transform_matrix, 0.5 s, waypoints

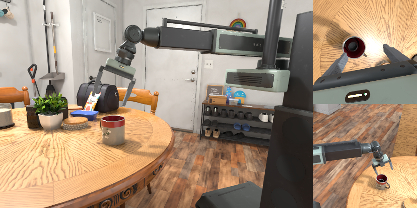R 133 812 183, 4 34 -94, 10 93 34, 110. Camera -591 938 300, 89 -41 -19, -41 -91 3
matrix: -0.994 0.101 0.037 0.133 0.107 0.934 0.342 0.812 0.000 0.344 -0.939 0.183; gripper: 0.110

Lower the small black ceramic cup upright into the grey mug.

done
